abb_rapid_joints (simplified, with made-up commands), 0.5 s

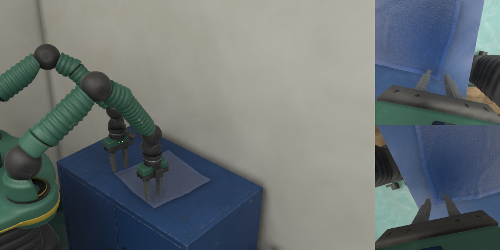R joints 11 45 7 102 -9 33 -88, 502 -240 45, 0 0 -100, 100 0 0, 40. L joints -7 53 26 91 -31 43 -43, 502 -10 47, 0 0 -100, -100 0 0, 40. Torso joints 754. Camera -353 -1473 1202, 55 67 -50, 77 -63 1
T_ROB_R: MoveAbsJ [10.7,45.1,6.8,102.3,-8.9,33.2,-88.4], v10, fine, tool0;
T_ROB_R: g_MoveTo 39.7;
T_ROB_L: MoveAbsJ [-6.8,53.4,26.2,90.6,-31.2,43.3,-42.8], v10, fine, tool0;
T_ROB_L: g_MoveTo 40.5;
Set_torso [754.2];

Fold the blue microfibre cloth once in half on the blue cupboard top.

T_ROB_R: MoveAbsJ [10.5,50.1,6.3,101.1,-9.7,29.2,-88.3], v80, fine, tool0;
T_ROB_L: MoveAbsJ [-8.1,57.9,24.2,89.1,-32.7,40.1,-42.1], v80, fine, tool0;
